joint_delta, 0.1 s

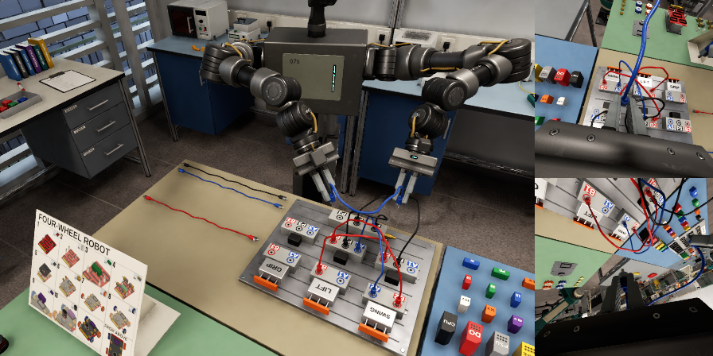R joints 109 0 -105 71 -42 0 -43, 685 124 337, 49 52 -70, -59 79 17, 12. L joints 120 53 -118 115 -47 -14 -51, 615 301 296, 64 -22 -73, -33 -94 -1, 12. Torso joints 812. Base. Camera 1377 153 940, -75 -21 -62, -23 97 -4

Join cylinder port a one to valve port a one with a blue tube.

R444422437384557504389488 L437516481480522378550488 B500500500
